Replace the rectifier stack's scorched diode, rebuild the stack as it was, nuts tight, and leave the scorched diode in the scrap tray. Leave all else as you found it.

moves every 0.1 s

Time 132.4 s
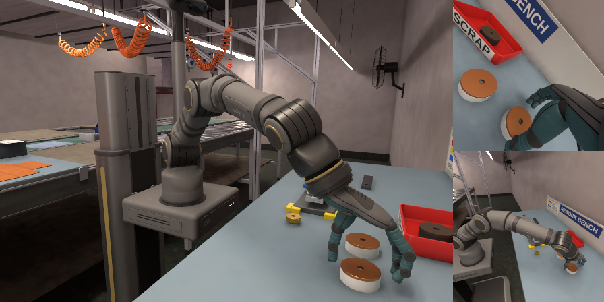C512 R548560340500600500588500453068t513499605i517579605m503580606e488503419

R499510500t500504500i500496500m500496500
R500509500t500504500i500496500m500496500
R500506500t500504500i500496500m500495500
Rt500504500i500496500m500495500
R500501500t500504500i500496500m500495500
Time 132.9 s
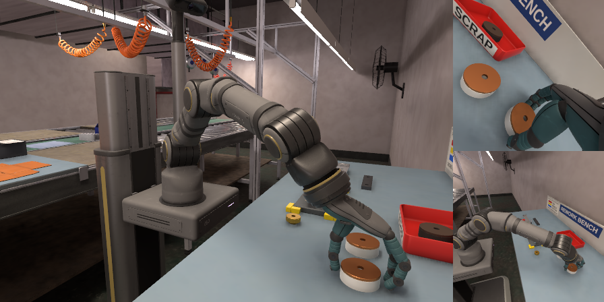C512 R547563340500600500588500453055t513505605i517573605m504573606e487503419

Rt500504500i500496500m500495500
Rt500504500i500495500m500495500
Rt500499500i500495500m500495500
Ri500495500m500494500
Ri501500500m500494500
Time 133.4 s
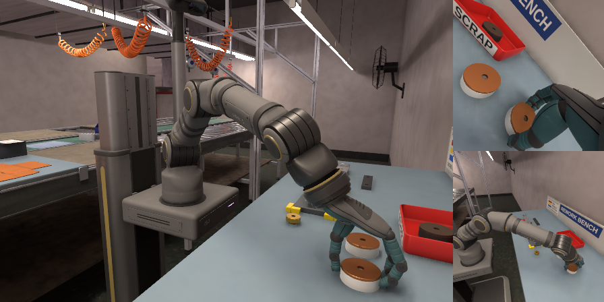C512 R548563340500600500588500453048t513505605i517567606m504565606e487503419

R500500500i500501500m500494500
Rt500503500i500497500m500498499
Rt500511499i500492499m500497498
Rt501519498i500488498m500495498
Rt501520498i500488498m500494498
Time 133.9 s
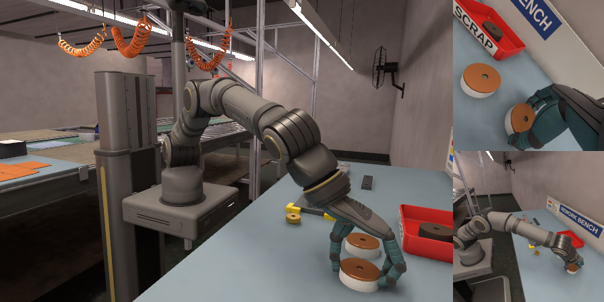C512 R547563340500600500588500453044t513507604i518565605m503564605e487503419

Rt501521497i499487497m500491498
R500498500
R500492501
R501484503i499487498
R505474514
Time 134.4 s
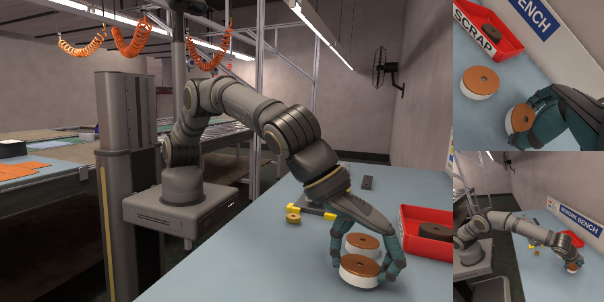C512 R548560341500600500588500453043t513508604i518564605m503563605e487503419

R508468526
R512464541
R513463551
R514464558
R512466561
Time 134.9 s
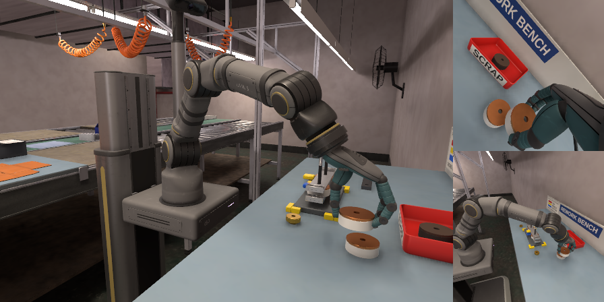C512 R553547358500600500588500453043t513508604i518564605m503563605e486491431

R511468562
R509470563
R508471564
R505472565
R503474565
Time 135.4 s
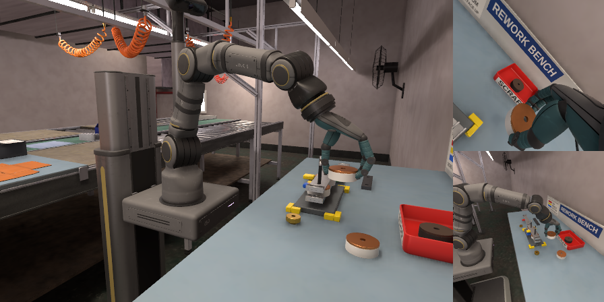C512 R556535383501600500588499453043t513508604i518564605m503563605e480481449

R501476566
R500479565
R498484563
R497492551t500520497m501492498
R497500537
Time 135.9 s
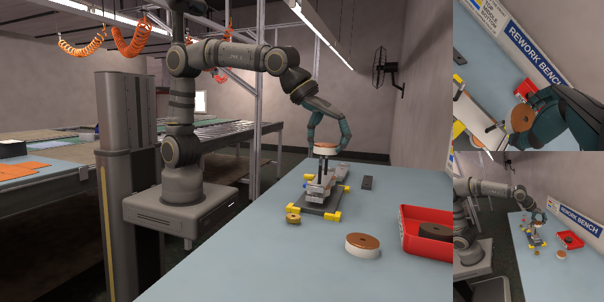C512 R556529407500600500588499453043t513508604i518564605m503563605e470477463

R498504521
hold
hold
hold
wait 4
R501499498
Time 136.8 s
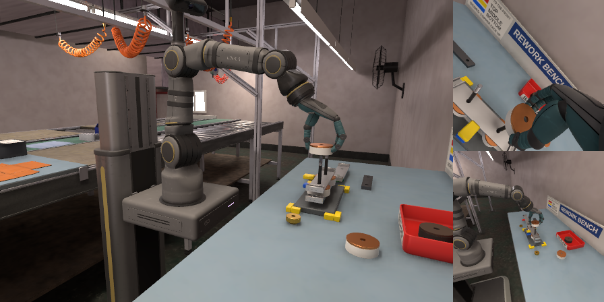C512 R556530411500600500588500453044t512507604i518564605m503563605e468477466

hold
hold
R500500499
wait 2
R500500500
R499501500
R499502500
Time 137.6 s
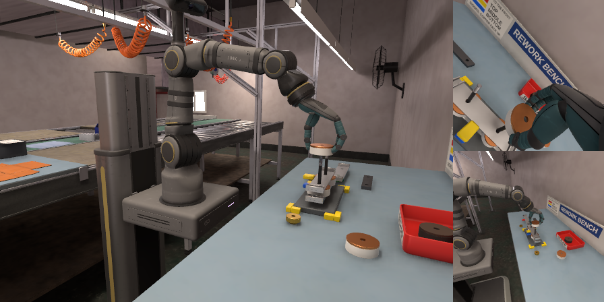C512 R556530411500600500588500453044t512507604i518564605m503563605e468477466

R499503500
R500504500
R500505500
R500505500
R500505500
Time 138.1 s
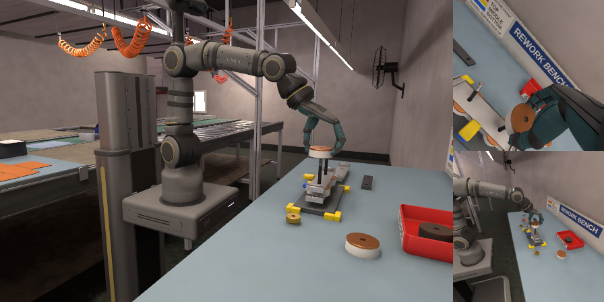C512 R556532411500600500588500453043t512508604i518564605m503563605e468477466

R500505499
hold
hold
hold
hold
R500505500
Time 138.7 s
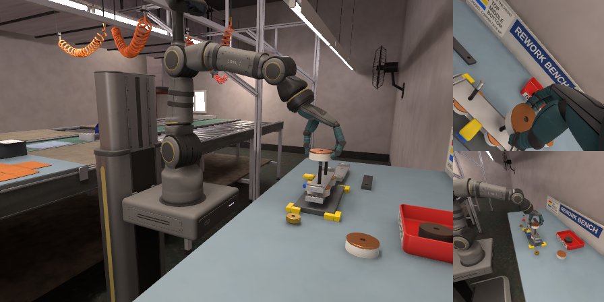C512 R556534411500600500588500453043t513508604i518564605m503563605e468477466

R500512500
R500521500
R500527500
R500530499
R499529499
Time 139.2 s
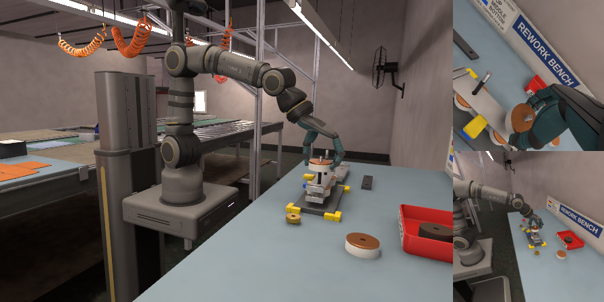C512 R556541411500600500588500453043t512508604i518564605m503563605e469477465

R499523499
R499516500
R500510500
hold
hold
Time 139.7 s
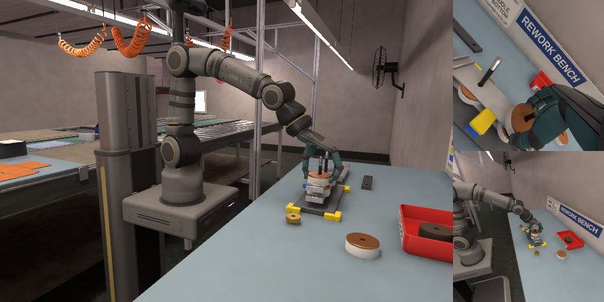C512 R556548411500600500588500453043t513508604i518564605m503563605e470477464

hold
hold
R499500499t500510499i500493499m500496499
Rt501500500i500499500m500499500
Rt500499500i500501500m500501500
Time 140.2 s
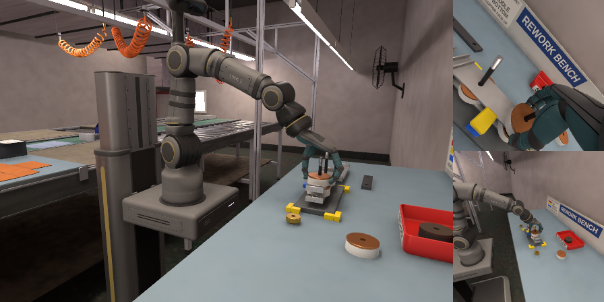C512 R556548411500600500588500453046t513506604i518566606m503564606e470477463

Rt500499500i500502500m500502500
R500500500t499498500i500502500m500502500
R500499500t499497500i500502500m500502500
R500493500t500493500i499510500m500511500
R500485499t500492500i500512500m500513500
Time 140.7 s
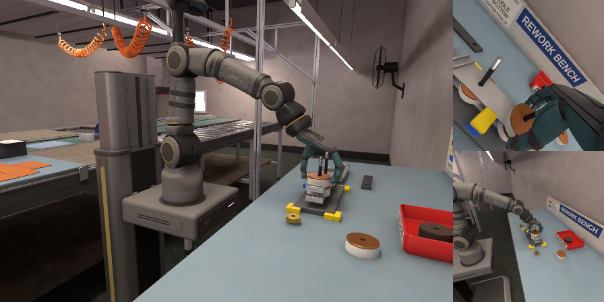C512 R556548411500600500588500453059t512501604i518573606m503572606e470477464

R500472499t500496500
R501462499i500503499
R501456499t500501500
R501457498t500501500
R501467489
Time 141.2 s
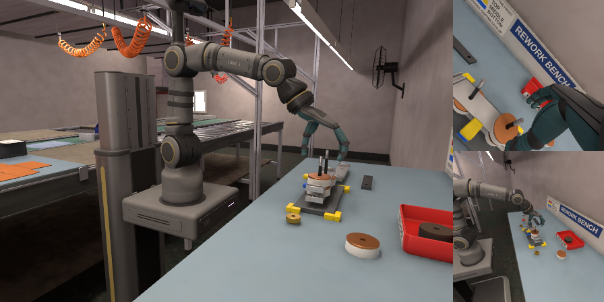C512 R556533411500600500588500453067t512499604i518579605m503579606e468477465

R501480477
R503497461
R504510449
R505520442
R504526439
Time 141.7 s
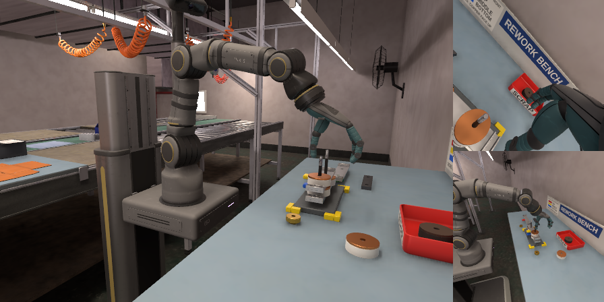C512 R557533394500600500588500453067t512499604i518579605m503579606e474478458

R504529439
R504531440
R504533441
R504535442
R504537446
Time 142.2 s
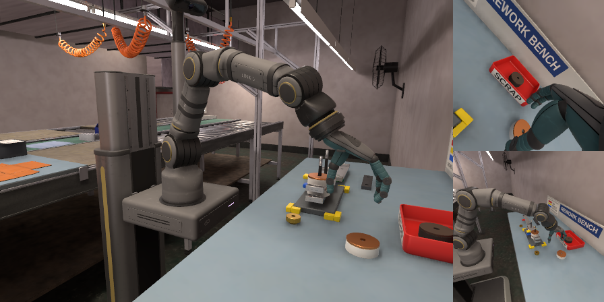C512 R558544373500600501588500453067t512499604i518579605m503579606e485485442

R503538453
R502535466
R501529480
R501518491
hold
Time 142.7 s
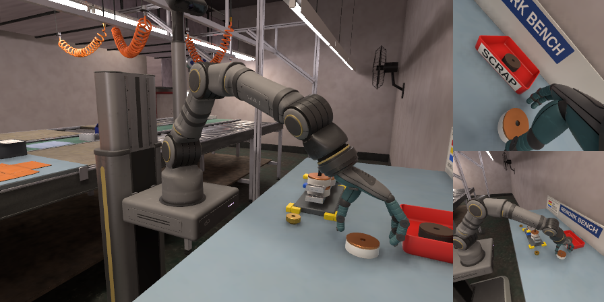C512 R559558360500600500588500453067t512499604i518579605m503579606e489492431

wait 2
R500500500
hold
R499503500t500506500i500493500m500496499
R498509501
R497513501t500506501i500493501m500495500
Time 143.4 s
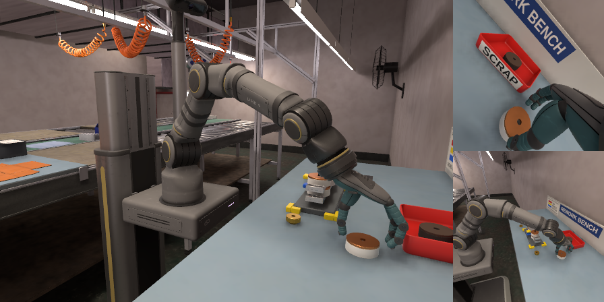C512 R558560360500600500588500453058t512504604i518573605m503576605e489493431

R498513501t500506500i500493500m500495500
R499509501m500495500
Ri500495500m500495500
R500503500t500498500i500495500m500495500
R500501500i500500501m500495500
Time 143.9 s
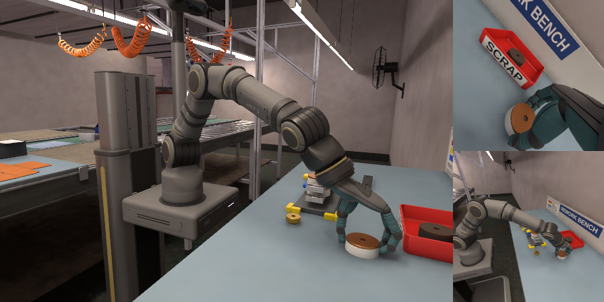C512 R558563360500600500588500453048t512506604i518566605m503568605e489493431

Ri500501500m500495500
Rm500495500
Rm500498500
Rt501508500i500495500
Rt501516499i500490499m500497499
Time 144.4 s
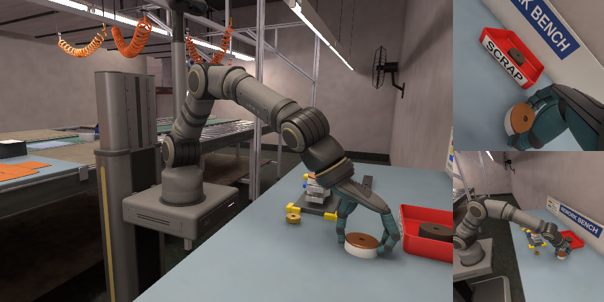C512 R558563361500600500588500453045t512507605i518566605m503565605e489493431

Rt501521498i500487498m500495499
Rm501494499
Rt501520497i499486497m501491498
R500498500i499485497
R500491500m500492498
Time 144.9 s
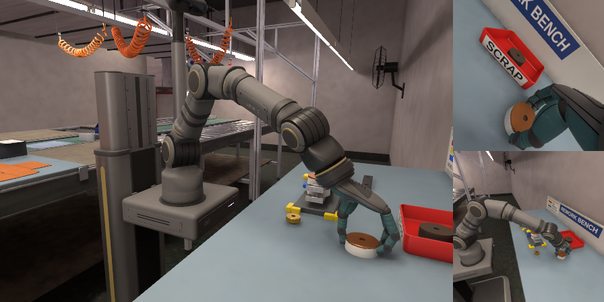C512 R558563361500600500588500453043t512509605i518565605m503563605e489493431

R501481502
R503466512
R505455525
R507451539
R508452549
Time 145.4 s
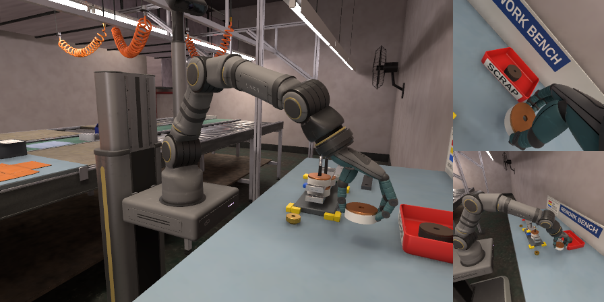C512 R560549368500600500588500453043t512509605i518564605m503563605e488488437

R508456556
R509459560
R508463563
R508466564
R507470566
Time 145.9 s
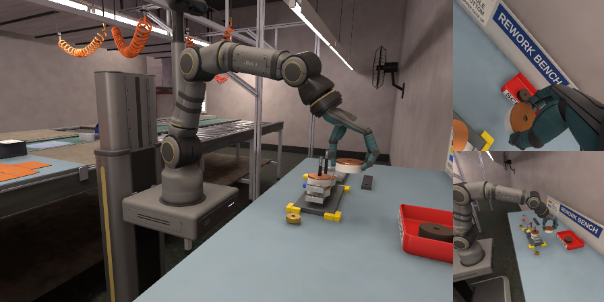C512 R563534392500600500588500453043t512509605i518564605m503563605e481480452

R506472567
R505476568
R504480569
R503488569
R502496565
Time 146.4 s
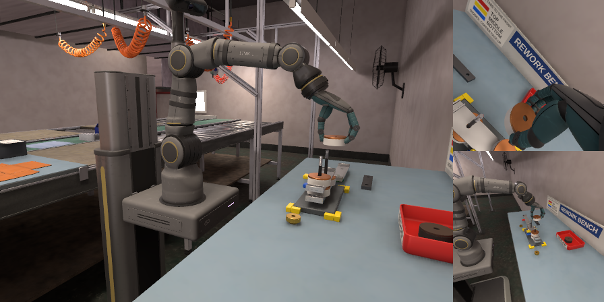C512 R566526419500600500588499453043t512509605i518564605m503563605e472477463

R500507550
R500514533
R500514516
hold
hold
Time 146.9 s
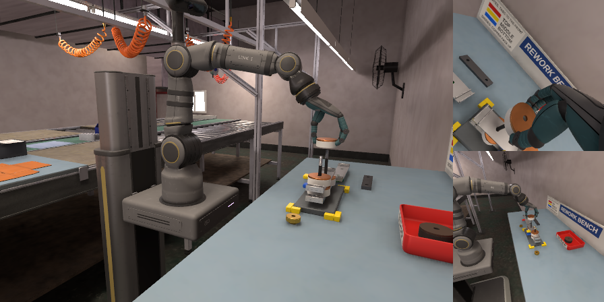C512 R566530430500600500588500453043t512509605i518564605m503563605e468477467

hold
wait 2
R501501499
R502503499
R502504499
R501505499
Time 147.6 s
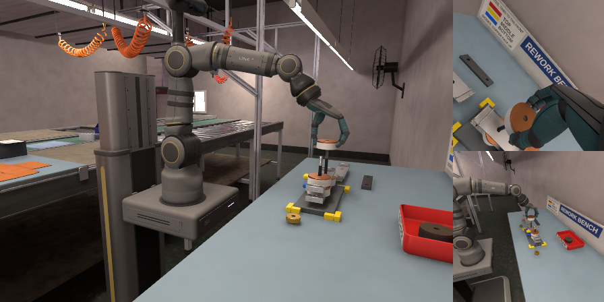C512 R566531430500600500588500453043t512509605i518564605m503563605e468477467

R500505499
R500505499
R500505499
R500505499
hold
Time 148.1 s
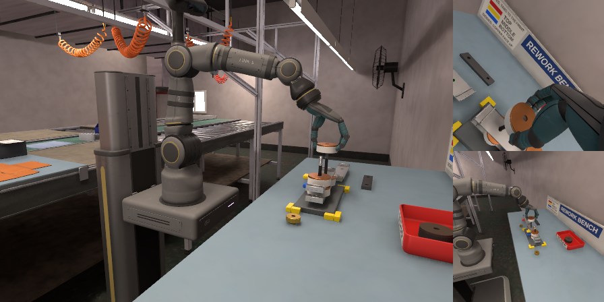C512 R566533430500600500588500453042t512509605i518564605m503563605e468477466

hold
R500500500
hold
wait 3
R500505500
R500512500
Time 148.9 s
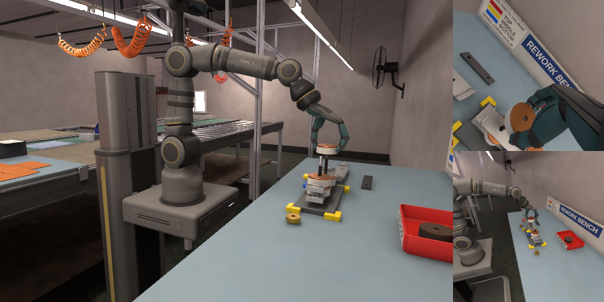C512 R566534430500600500588500453042t512509605i518565605m503563605e469477466

R500521499
R500528499
R499530499
R500529500
R500523500
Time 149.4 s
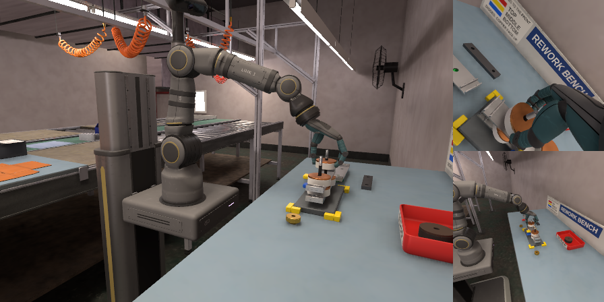C512 R566545430500600500588500453042t512509605i518565605m503563605e470477465

R500517500
R500510500
hold
hold
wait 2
R499500499t501510499i499493499m501496499
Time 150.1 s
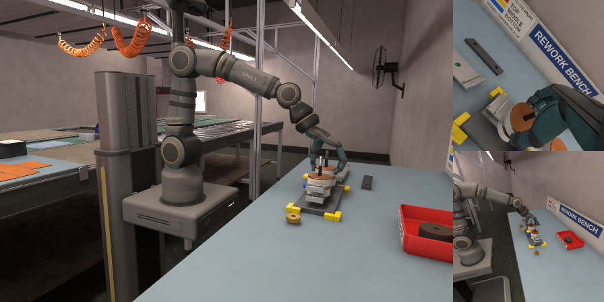C512 R567548430500600500588500453043t512509605i518565605m503563605e471477465

R499501499t501500500i500499500m500499500
Rt500499500i500501500m500501500
Rt500499500i500501500m500502500
R500500500t500498500i500502500m500502500
R500499500t500498500i500502500m500503500
R500493500t500493500i500510500m500511500
R500485499t500488500i500514500m500515500
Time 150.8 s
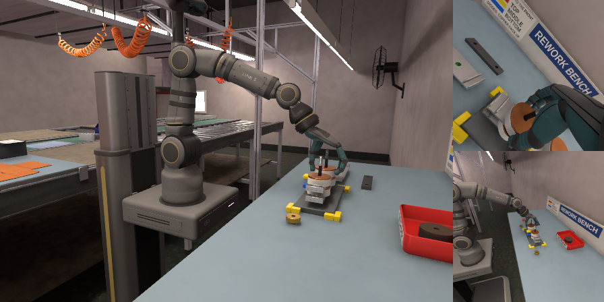C512 R566548430500600500588500453053t512504605i518570606m503569605e471477465

R500472499t500485499i500517500m500518500
R500462499t500491498
R500456499t500497499
R501456501
R505466509m501501500
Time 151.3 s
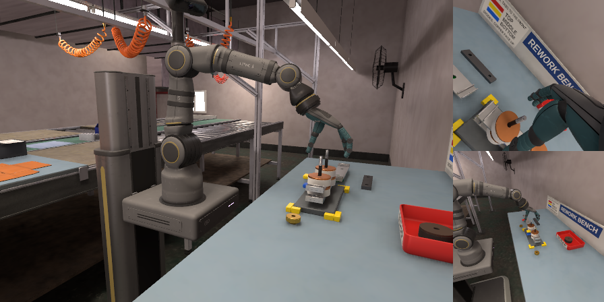C512 R566535430500600500588500453081t512491604i518587605m503587606e469477466

R511479519
R518496532
R524509542
R527519549
R529524552500501500500
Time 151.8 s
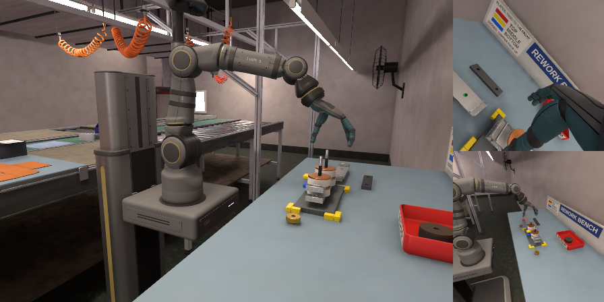C512 R573532442500600500588500453081t512491604i518587605m504588606e472477466

R529528552
R528530552
R527532551
R527533549
R525535546
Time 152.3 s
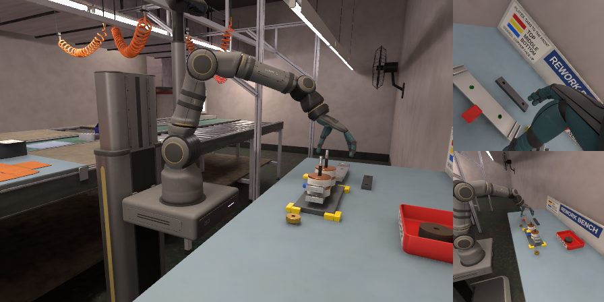C512 R585544463500600499588500452081t512491604i518587605m504588606e484480464

R523536541
R516533530
R510527519
R504518509
R502509503501500500500
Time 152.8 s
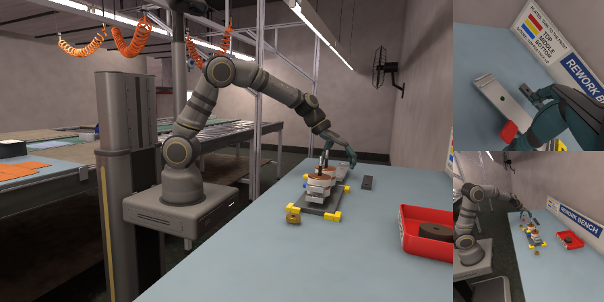C512 R591556474500600500588500452081t512491604i518587605m504588606e495484465

hold
hold
hold
R499506499t500506501i499495501m500498500
R499511498500501500500t500508501i499493501m500496500
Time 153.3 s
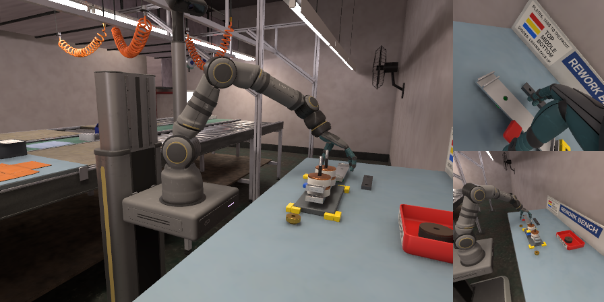C512 R591558475500600500588500452078t512494604i518584605m504587606e495484465

R499514498
R499511498t500505500i500496500m500496500
R500507499t500504500i500497500m500496500
Rt500504500i500497500m500496500
Rt500505500i500497500m500496500
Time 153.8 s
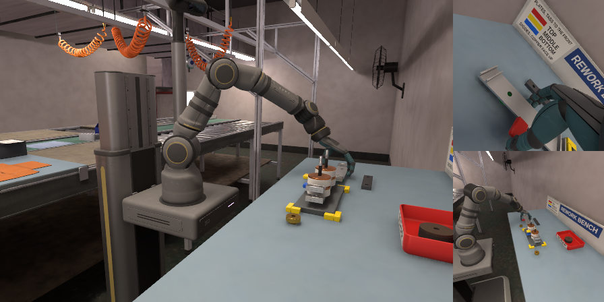C512 R591561474500600500587500451065t512502605i517578606m504580606e497485465

Rt500505500i500500499m500495500
Rt500499500i500502500
Rt500501500i501500500m499500500
Rt500509501i500494501m500498500
Rt501518499i500489500m500496499
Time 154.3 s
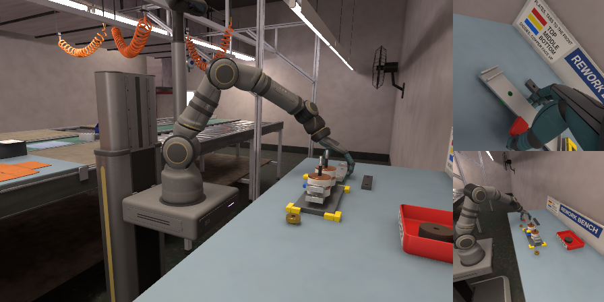C512 R591562475500600500587500451061t512504605i518578606m503578606e497485465

Rt501523498i499486500m500493499
Rm500493499
Ri500485500m500492500
Ri500485500
R499494499
R499485499
R498469496
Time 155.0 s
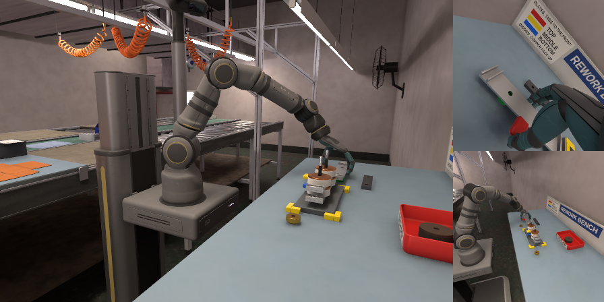C512 R591559475500600500587500451060t512505605i518577605m503578605e496485465

R495453491
R489442481
R482439471500499500500
R475444460
R469453451
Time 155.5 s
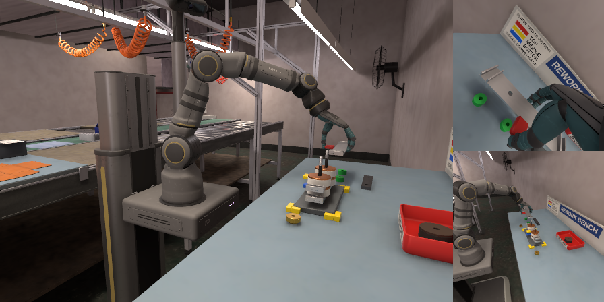C512 R585538465500600500588500452060t512505605i518577605m503578605e486480465

R465464444
R462473440
R461481437
R460488436
R460495435500499500500
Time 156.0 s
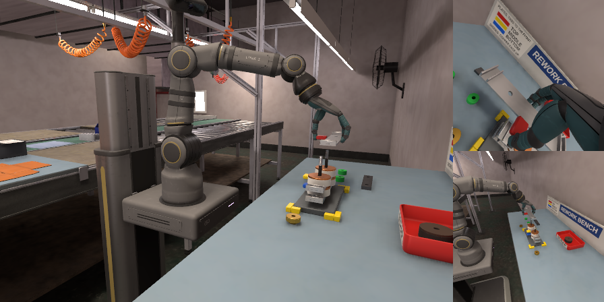C512 R570529442500600500588500452060t512505605i518577605m503578605e470477467

R461501436
R465506443
R472509455
R481509470
R490506484
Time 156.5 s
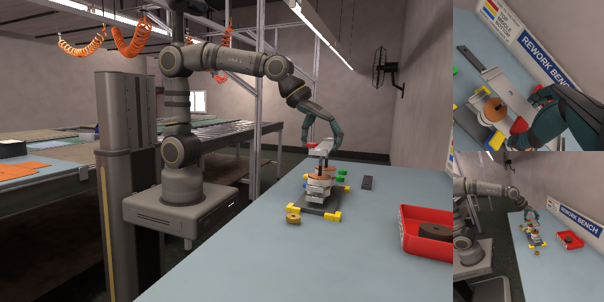C512 R558532424500600501588500453060t512505605i518577605m503578605e464477468

hold
hold
hold
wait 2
R500501500
R500503500
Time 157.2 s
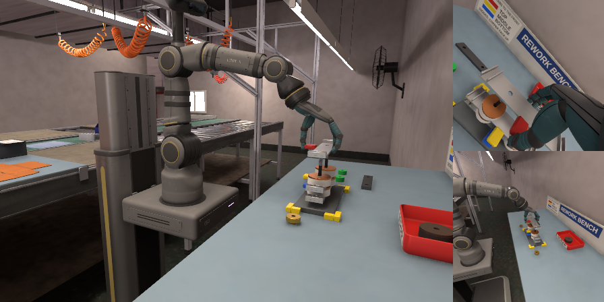C512 R557532423500600500588500453060t512505605i518577605m503578605e464477468

R500504500
R500505499
R500505499
R500505499
R500505499
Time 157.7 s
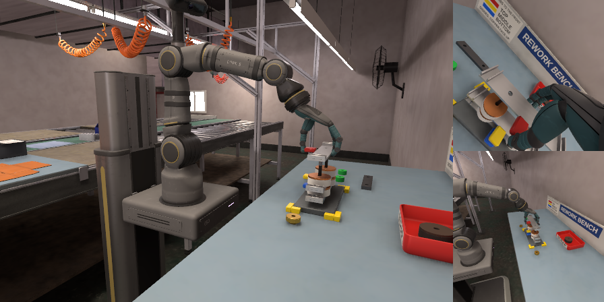C512 R557534423500600500588500453060t512505605i518577605m503578605e464477468

R500505499
R500504499
hold
hold
R500500500
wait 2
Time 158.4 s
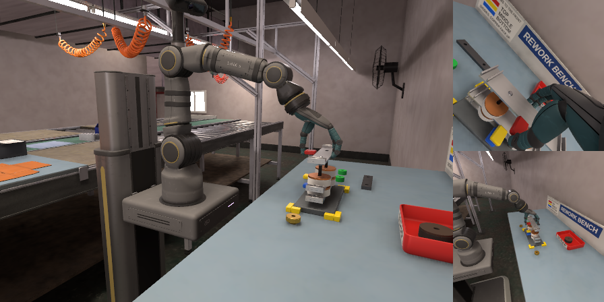C512 R557536423500600500588500453060t512505605i518577605m503578605e464477468

R500506500
R500513499
R500521499
R500525499t500521498i499485500m501492500
R500523499
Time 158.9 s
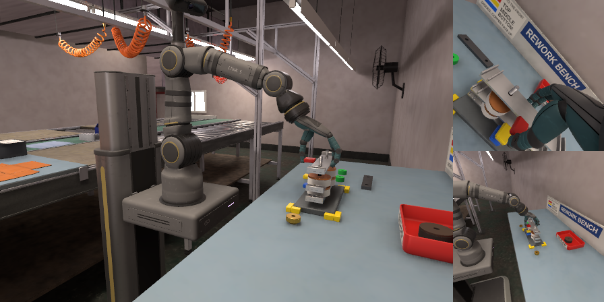C512 R557542423500600500588500453060t512505605i518577605m504578606e465477467

R500518500
hold
R500505500
hold
hold
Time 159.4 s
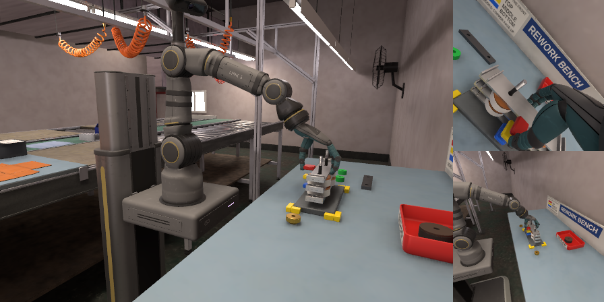C512 R557546423500600500588500453060t512505605i517577605m504578606e466477467

hold
R500500499t500516499i500489501m500494500
Rt500505500i500496500m500498500
R500501499t500499500i500501500m500501500
Rt500499500i500501500m500501500
Rt500499500i500502500m500502500
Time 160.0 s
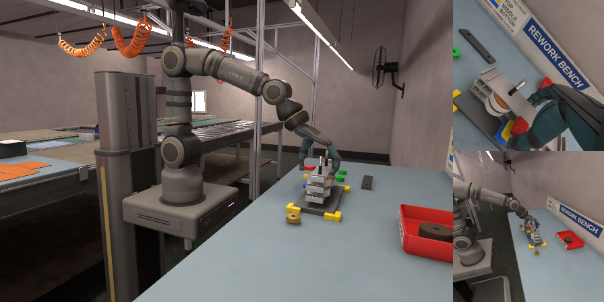C512 R557546423500600500588500453064t512503605i518579605m504579606e466477467

R500498500t500498500i500502500m500502500
R500490500t500493500i500505500m500506500
R501479500t500492500m500505500
R504464504t501494500i500502500m500502500
R509455511
